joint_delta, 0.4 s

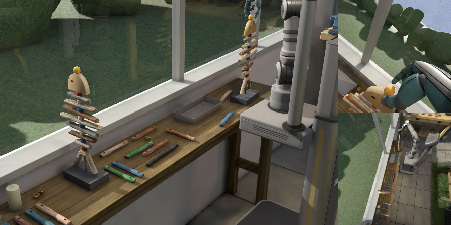R joints 51 2 0 79 38 88 -49, 378 -197 442, -2 25 -97, 99 10 0, 21, tips 13 15 104, 12 60 105, 6 37 54. Torso joints 518. Base. Camera -747 1751 957, 58 -69 -42, -77 -64 0

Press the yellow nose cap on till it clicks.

R498518499432500539532499t499501500i500502500m500499508 B500500500
